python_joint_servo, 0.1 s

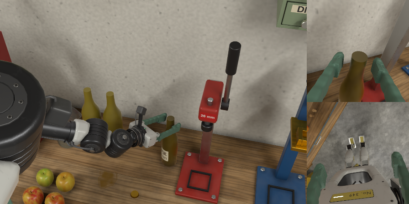R joints 165 8 -128 70 66 115 -67, 347 -75 750, 0 0 -100, 0 -100 0, 124. L joints 89 26 -115 53 -5 -38 -61, 888 377 230, 92 23 -31, 24 -97 0, 55. Torso joints 590. Camera 386 -391 1183, 36 64 -68, 87 -50 -1
right.servo_j([2.884, 0.141, -2.227, 1.229, 1.147, 2.011, -1.178])
right.gripper.move(0.124)
left.servo_j([1.562, 0.448, -2.009, 0.929, -0.080, -0.663, -1.057])
left.gripper.move(0.055)
torso.move(0.590)

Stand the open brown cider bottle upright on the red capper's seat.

right.servo_j([2.884, 0.141, -2.227, 1.230, 1.147, 2.010, -1.178])
left.servo_j([1.553, 0.431, -2.007, 0.884, -0.076, -0.637, -1.059])
